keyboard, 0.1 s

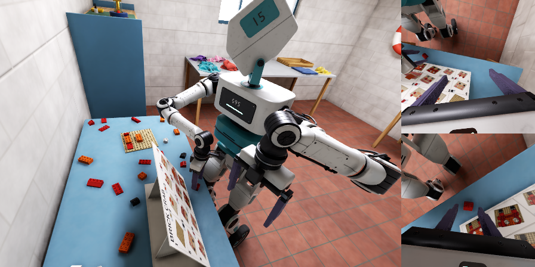R 71 726 618, 0 100 0, -39 0 -92, 60. L 195 463 332, 0 100 0, 62 0 -79, 128. Base. Camera 1533, 7 58 81, 99 -12 0

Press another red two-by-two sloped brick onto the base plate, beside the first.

R> f6 q1 x14
